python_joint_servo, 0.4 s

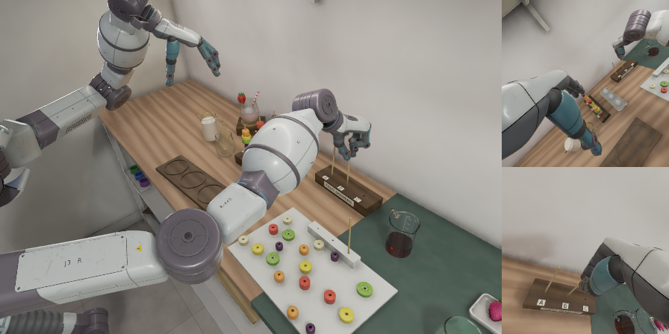R joints 116 11 -67 51 -133 66 -140, 1069 -6 163, 12 6 -99, 99 0 12, 0, tips 21 45 153, 25 66 155, 9 55 86. L joints 114 50 -38 112 68 -112 45, 689 274 398, 0 0 -100, -100 0 0, 119, tips 21 14 152, 30 -130 154, 6 -130 154. Torso joints 364. Base. Camera 584 -700 756, 19 78 -60, 94 -32 -11
right.servo_j([2.017, 0.193, -1.171, 0.890, -2.327, 1.144, -2.438])
right.gripper.move(0.000)
right.move_thumb(0.021, 0.045, 0.153)
right.move_index(0.025, 0.066, 0.155)
right.move_middle(0.009, 0.055, 0.086)
left.servo_j([1.982, 0.866, -0.657, 1.951, 1.187, -1.959, 0.779])
left.gripper.move(0.119)
left.move_thumb(0.021, 0.014, 0.152)
left.move_index(0.030, -0.130, 0.154)
left.move_middle(0.006, -0.130, 0.154)
torso.move(0.364)
base.move(0.000, 0.000, 0.000)

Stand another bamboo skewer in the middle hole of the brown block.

right.servo_j([2.013, 0.194, -1.172, 0.892, -2.328, 1.141, -2.436])
right.move_thumb(0.022, 0.049, 0.152)
right.move_index(0.025, 0.063, 0.155)
